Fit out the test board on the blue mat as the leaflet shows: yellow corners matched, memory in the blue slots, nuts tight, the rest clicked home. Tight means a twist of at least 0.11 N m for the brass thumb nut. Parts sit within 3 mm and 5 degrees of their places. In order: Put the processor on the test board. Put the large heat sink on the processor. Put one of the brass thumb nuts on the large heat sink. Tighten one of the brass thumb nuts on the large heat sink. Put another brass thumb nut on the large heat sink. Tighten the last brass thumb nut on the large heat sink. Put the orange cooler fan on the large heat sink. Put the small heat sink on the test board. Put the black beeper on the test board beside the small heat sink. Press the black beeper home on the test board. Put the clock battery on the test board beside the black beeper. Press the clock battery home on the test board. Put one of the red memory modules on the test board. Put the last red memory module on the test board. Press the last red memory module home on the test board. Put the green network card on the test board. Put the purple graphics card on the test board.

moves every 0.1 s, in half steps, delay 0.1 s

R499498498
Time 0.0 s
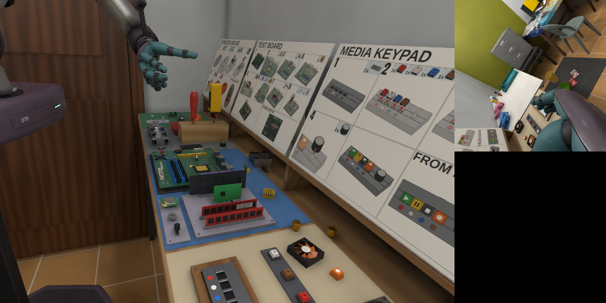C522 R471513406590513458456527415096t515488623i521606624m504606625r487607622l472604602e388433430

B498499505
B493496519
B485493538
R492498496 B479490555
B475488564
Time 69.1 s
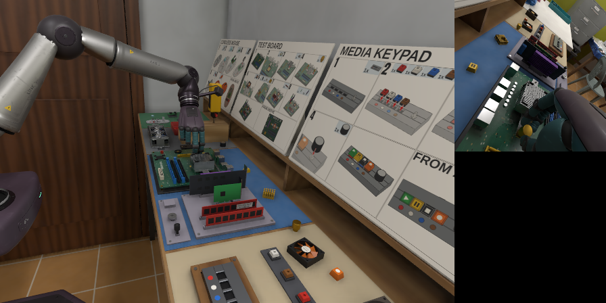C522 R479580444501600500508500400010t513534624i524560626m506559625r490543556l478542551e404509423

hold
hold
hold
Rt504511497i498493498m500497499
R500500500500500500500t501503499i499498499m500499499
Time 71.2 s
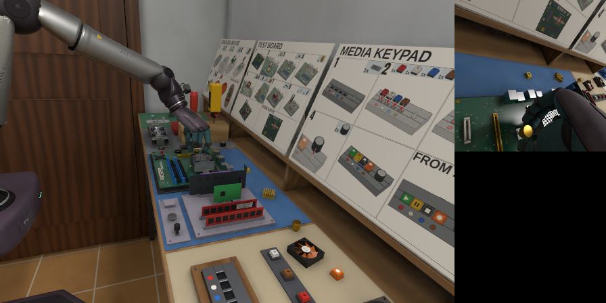C522 R479580444499600500596501472024t515528624i524566626m506567626r490541565l478539559e389490402

R499496496501386497500m500499500l501500501
R501496496501396497500
R503496495501400497500e550510398
R503498495502402499500
R503496497504400501500
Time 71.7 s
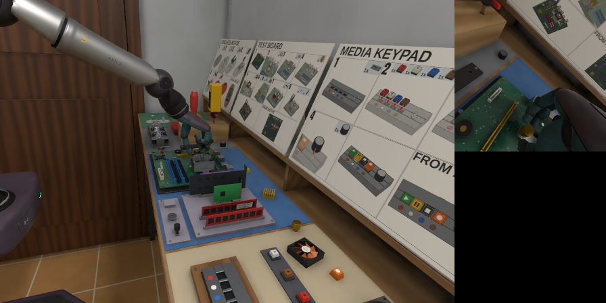C522 R478581444499600498587501550023t515528624i524566626m506566626r490541566l479539560e391488384

R503496497504388501500
R503492497504372501500
R505492496504360501500
R505492494505354503500t500504501i500494500m500494500
R505496494505352503500
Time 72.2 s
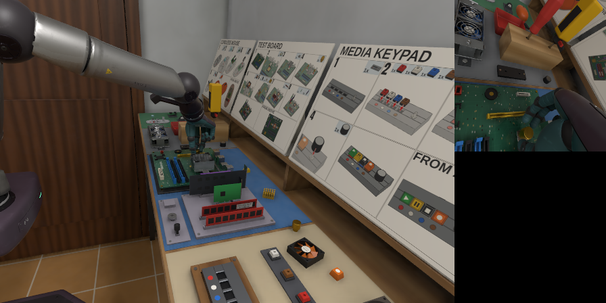C522 R479580444501600498519502598023t515528624i524566626m506566626r490541566l479539560e411501361

R503500495503352503500t500505500i500494500m500494500
R501504497501352502500t500504499m500498499
R499506498501360502500t501507498i499497499m500498499
R499504498499402504500t501512496i498493497m500495497r500500497l500500498
R499502496499456504500t501517494i498490496m500493497
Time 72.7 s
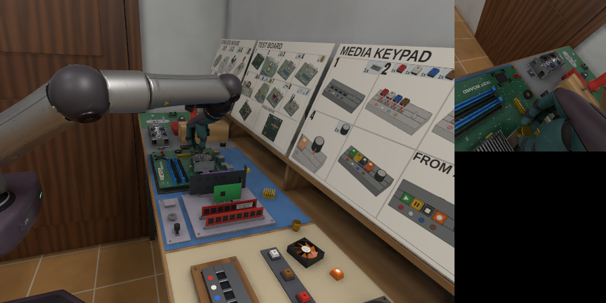C522 R479580444502600501426501567012t515533624i524561626m506559625r490541566l479539560e434525367

R499502496499530503500r500500497l501500497e493494473
R497500497498588501500r500500497
R497500497500628500500l501500498
R497500497501642502500r500500497l500500498
R497500497503648501500
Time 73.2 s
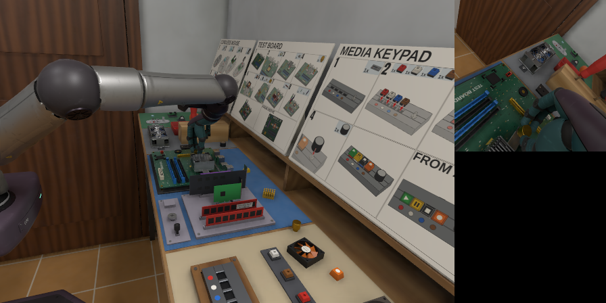C522 R479580443501600499454501589010t514534624i524559625m506558625r490541561l479539556e432523363

R495502497503648501500t504516495r500501497l500500498
R496502499502648499500
R496504499500646500500r500501497l500501498
R496502499502630499500
R495502497502614499500
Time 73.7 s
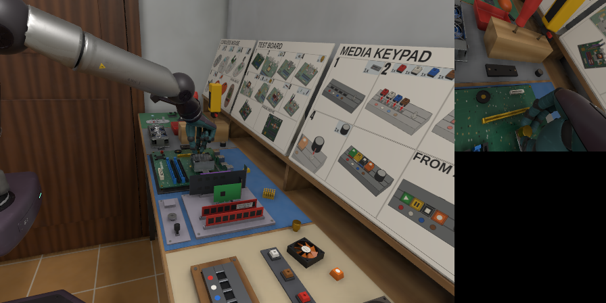C522 R479581443499600499560501580010t513533624i524559625m506559624r490541557l479540552e403493368

R496502499502600499500t505516495r499501499l500501499
R496502499500596500500
R496502499500594500500
R496502501499596498500
R496502501499604498500e477506587
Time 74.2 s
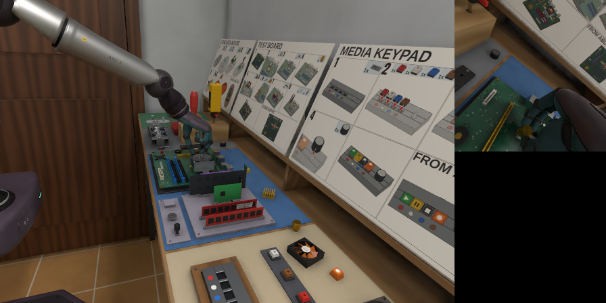C522 R479580443499600500597501523010t513534624i524559625m506559625r490542556l478541551e388487390

R496502501499616498500t506515495r500501500
R498502501499630498500
R499502503497640499500
R499500503497646499500
R499500503498648501500
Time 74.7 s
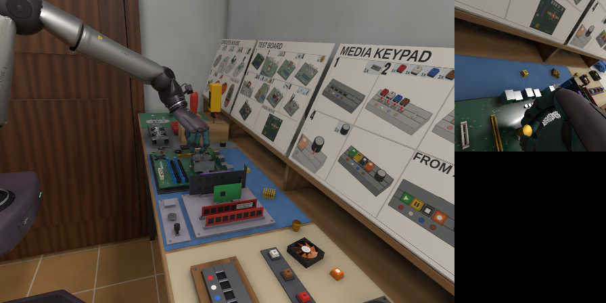C522 R479580443500600501585500447010t514534624i524560625m506559625r490543556l478541551e388491405

R501500502500648500500
R501502502500648500500
R501502502498622501500
R500500500498578501500
R500500500
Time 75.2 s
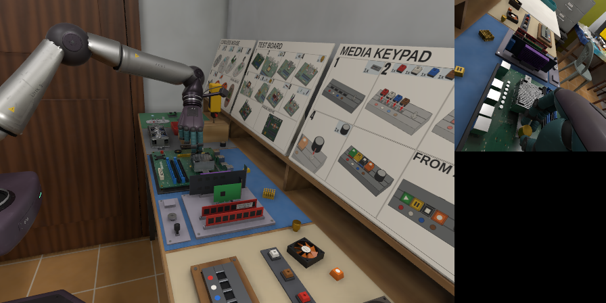C522 R479580444500600500503500400010t514534624i524560625m506559625r490543556l478541551e402507423

hold
Rt506515495i498490497
hold
Rt505512497i498492498m499495498
Rt501504499i499497499m500498499
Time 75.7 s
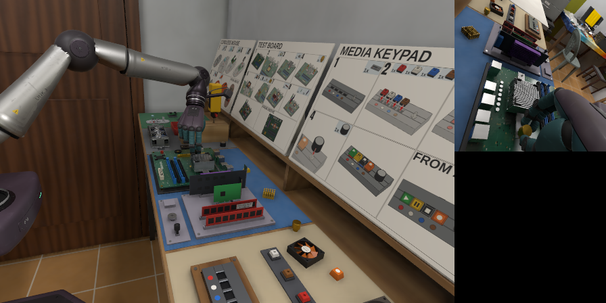C522 R479580444500600500494500400010t514534624i524560625m506559625r490543556l478541551e405511425

Rt500499500i500501500m500501500
Rt500497500i500503500m501504500
Rt500496500i500504500m500505500
hold
hold
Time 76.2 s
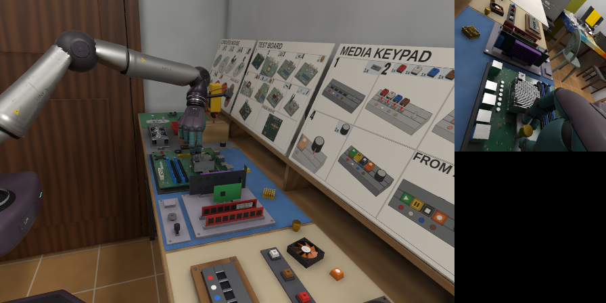C522 R479581444500600500494500400018t514530624i524564626m506563625r490543556l478541551e405511425

Rt501499500i500501500m500502500r500498503l500499502
R497498499500492500500t501499500r500497504l501498505e500494492
R497496499500454500500r500498507l500499504
R497496497502408499500i500501500
R497494497502372499500r500500504l500500502
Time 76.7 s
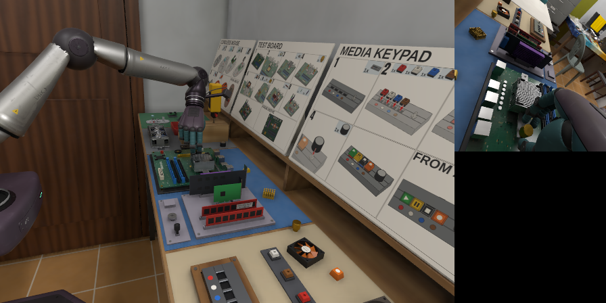C522 R479581444500600500506500400022t515529624i524565626m506565625r490540562l478540556e404510424

R496494495500358500500m500501501
R499496496500354500500m500503502r500500502l501500502
R499498496499352498500m501504502
R499498496499354498500m501505502l501500501
R496498495499358498500
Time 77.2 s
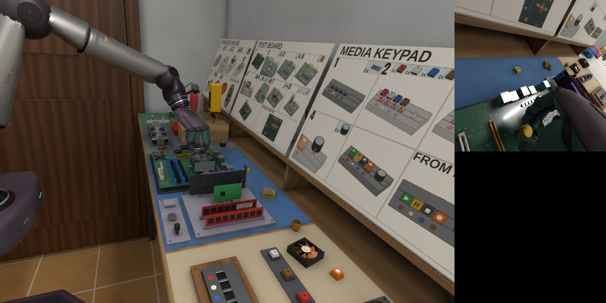C522 R479580444499600500587501451022t515528624i524566626m506565626r490540566l479540558e390493408

R497498497502372499500m500501500l500499501
R499498496502386499500m500499499
R501496496502398499500l500500501
R503496495501402497500e545506402
R503496495504404499500
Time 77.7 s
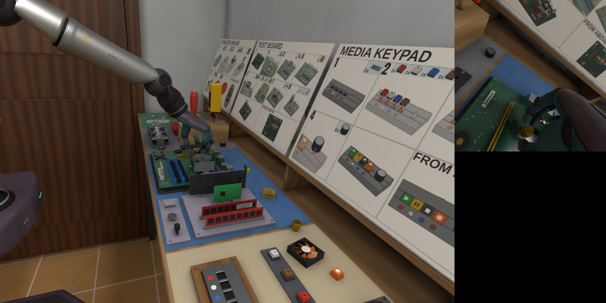C522 R478580444499600498591502541023t515528624i524566626m507566625r490540566l479539559e390487386

R503498495504404499500
R503496497504394501500
R501494497504378501500
R503492497504362501500
R505492496504354501500t500501501i500497500m500497500
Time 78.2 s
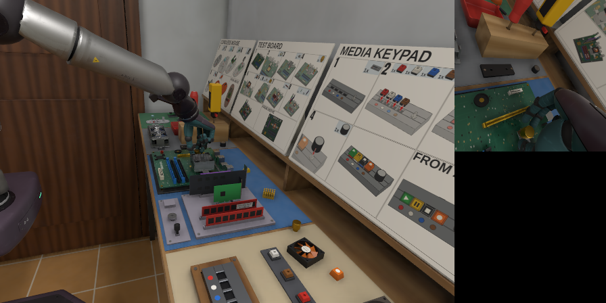C522 R478581444500600498535502594023t515528624i524566626m507566625r490540566l479539560e409498363

R505494496504352501500t500504501i500494500m500495500
R503498495503352501500i500494500m500495500
R501502496501352504500t500506500i500494500m500495500
R499506498501354504500t500504498i499498499m499499499
R499506498499388504500t501510497i499495498m499497498r500500498l500500498
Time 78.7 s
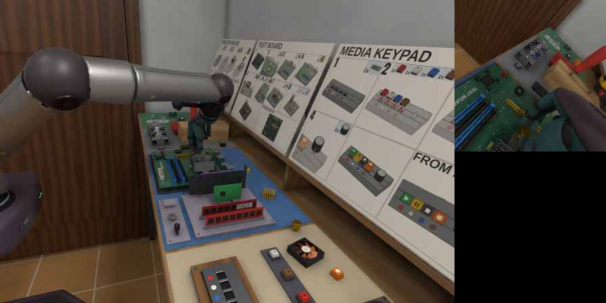C522 R479580443501600500436501577013t515532625i524560626m507560625r490540566l479539560e433523366

R499504498499438503500t501515494i498492496m499495497r500500497l501500497
R499502496499510503500t501517495i498491497m500494498r500500497
R497502497498574501500r500500497l501501497e471462434
R497500497500618500500t501516495r500500497
R497500497500638500500r500500497l500500498
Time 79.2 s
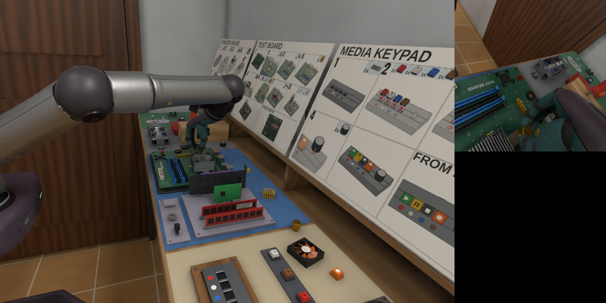C522 R479580443501600499441501580011t514534624i523560625m506559624r490540561l479540555e433522365

R497502499503646501500i499491497r500500497l500500498
R497502499503648501500
R496502499502648499500m500494497r500501497l500501498
R496504499502644499500
R496504499502632499500
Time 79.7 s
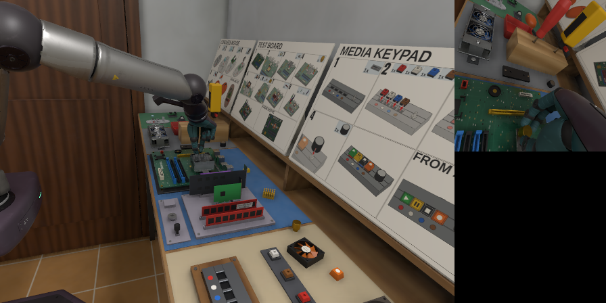C522 R479581443500600499538501592010t513534624i524558625m506559624r490541557l478541552e409498363

R496502499502616499500t505516495r500501499l500501499
R496502499502604499500
R496502499500596500500
R496502499500594500500r500501499
R496502501499594498500
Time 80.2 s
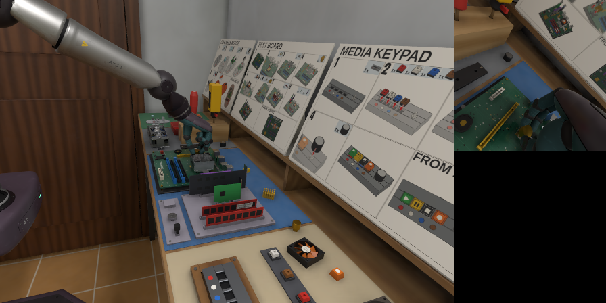C522 R479581443499600500591501541010t513534624i524559625m506560624r490542556l478542551e390487386

R496502501499600498500
R498502501499612498500
R498502501499624498500t506515495m499492497r499501500e506528592
R498502501497636499500
R500502500497644499500
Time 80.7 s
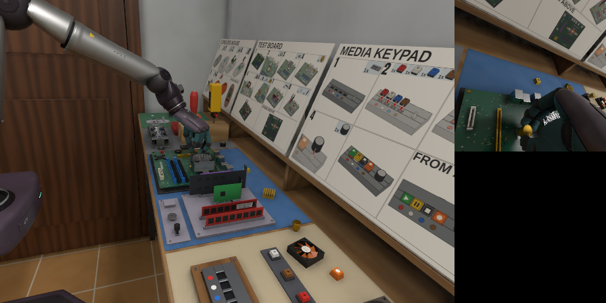C522 R479580443500600501593501464010t514534624i524559625m506559624r490543556l478542551e387490404

R500502500498648501500
R501502502498648501500
R501502502498648501500
R499502503498636501500
R498502501498596501500
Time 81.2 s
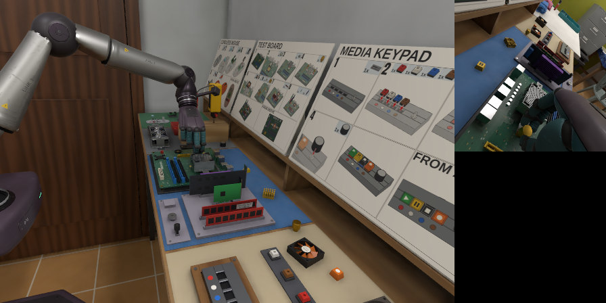C522 R479580444500600500516500401010t514534624i524559625m505559624r490543556l478542551e400506423

hold
R498502501501518502500
hold
hold
Rt505514495m500494497
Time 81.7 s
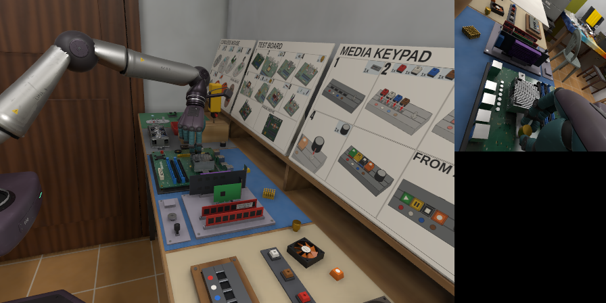C522 R479580444500600500494500400010t515534624i524559625m505559624r490543556l478542551e404511426

Rt502507498i499496499m500497499
R499500498t500499500i500501500m500501500
Rt500498500i500502500m500502500
Rt500496500i500504500m500504500
Rt500496500i500504500m500504500
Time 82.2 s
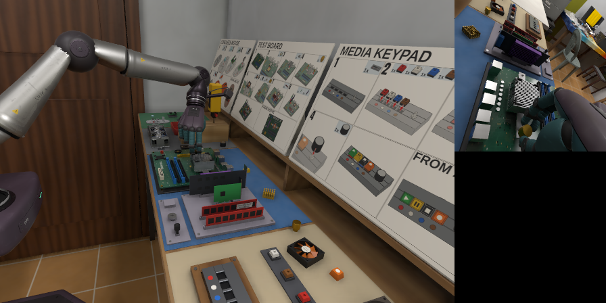C522 R479581444500600500494500400015t514532624i524562625m505561624r490543556l478542551e405511426

hold
R497498499i500502500r500498503l501498502
Rt501499500m501501501r501497504l501498503
R497498499500472500500i499501500m501502501r500498506l501498506
R499496498500430500500
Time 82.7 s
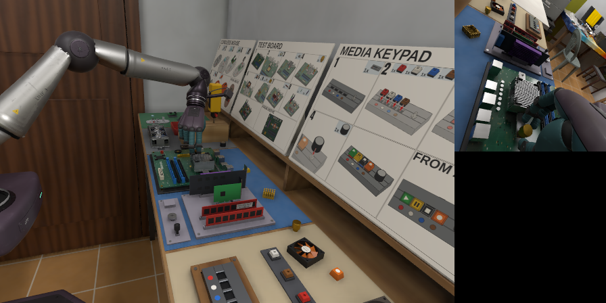C522 R479581444500600500497500400022t515528624i524566625m506565625r490540560l479539555e404511426

R497494497499388498500
R497492497499366498500r500500502l500500502e423408428
R496496495499358498500r500500502
R499498496500358500500m500504501r500500502
R499500496500356500500
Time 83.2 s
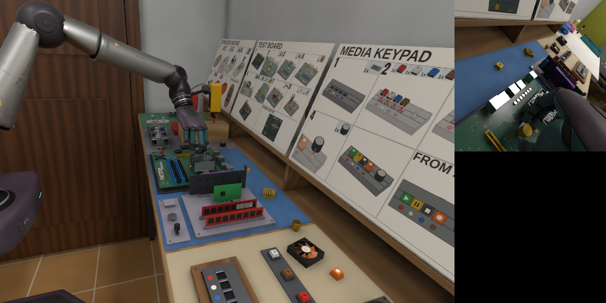C522 R479580444500600500568500426021t515528624i524566625m506563624r490540564l478539559e392497416

R499500496502356499500m500505501r500500501
R496498495502366499500
R497496497502382499500m500500501l500500501
R499496496501396497500m500499500
R501496496501402497500m500498500
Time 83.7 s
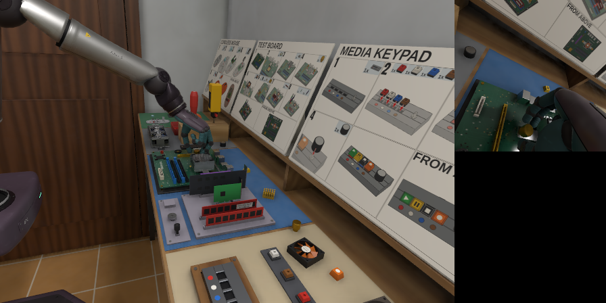C522 R478581444499600499598502519023t515528624i524566625m506567626r490540566l478539560e387487393

R503496495504404499500
R503496495504406499500
R505498496504398501500e585538379
R503496497503388501500
R503494497504376501500
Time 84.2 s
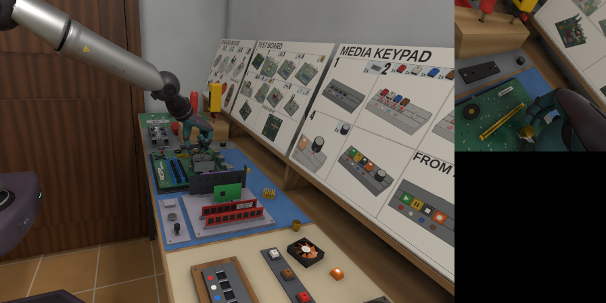C522 R478581444500600498568502573023t515528624i524566625m506566626r490540566l478539560e396489377

R503490497504366501500
R503492497504360501500
R503494497504358501500
R503498495503358503500t500504501i500495500m500494500
R501500496501358504500
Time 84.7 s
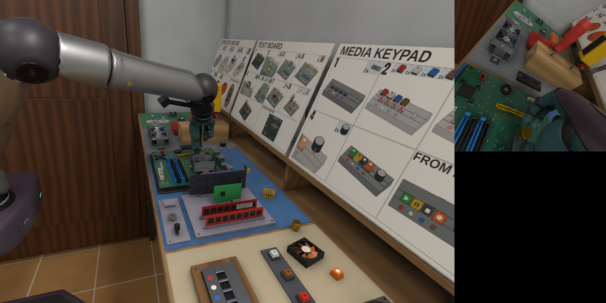C522 R479580444502600499480501598022t515528624i524566625m506565626r490540566l478539560e420508360

R501504497499356504500t500504500i500494500m500494500
R499506498499356503500t500504500m500499500
R499506498499378503500t500510497i499495499m500496498l501500499
R499504496499424503500t501519493i498491496m500492495r500500497l501500497
R499502496499488503500t502524491i498488495m499489495
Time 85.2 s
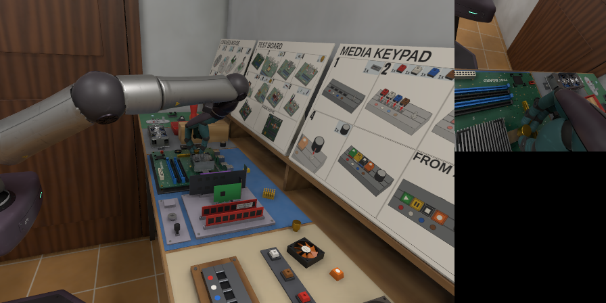C522 R480581444501600501408501539011t516533625i524561626m506558625r490540565l479539559e437529378

R499500496499558503500t502522491m499491496r500500497l501500497e488480443
R496500495498608501500t502523491i498487496m499491496r500500497l501501497
R496498495501636502500i498487495
R494498495501646502500t503523491r500500497l500500498
R495498497503648501500r500501497l500500498
